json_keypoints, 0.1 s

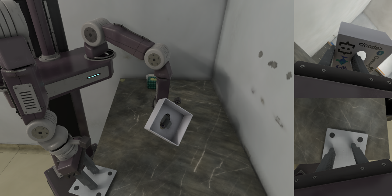R 430 -99 25, 22 30 -93, 80 -60 0, 48. L 536 179 148, 77 -54 33, -62 -55 55, 44. Camera 847 -240 611, -62 57 -55, 68 74 0
{"right": {"points": [403.0, -135.4, 135.9, 402.9, -79.2, 24.6, 457.0, -119.7, 24.6]}, "left": {"points": [442.8, 244.1, 109.0, 515.5, 161.1, 166.0, 555.6, 196.7, 130.5]}}

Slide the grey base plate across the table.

{"right": {"points": [397.1, -147.2, 164.0, 401.2, -93.0, 52.2, 454.4, -129.4, 55.2]}, "left": {"points": [443.0, 244.0, 109.0, 520.2, 165.0, 162.2, 551.3, 192.6, 134.6]}}
